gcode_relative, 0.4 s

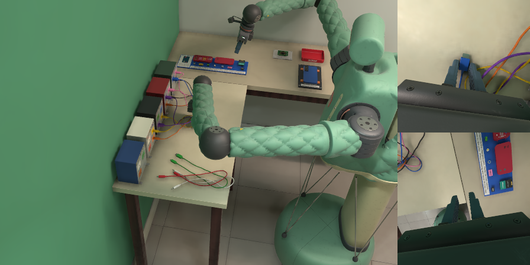R 591 -423 203, 26 0 -96, -2 -100 0, 23. L 722 -22 16, 3 26 -97, 99 -10 0, 22. Base. Camera 493 1458 1366, 11 -72 -68, -99 -16 1

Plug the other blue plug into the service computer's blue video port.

T2 G91 G1 X0.0 Y0.0 Z0.0 A0.0 B0.0 C0.0 S0.0
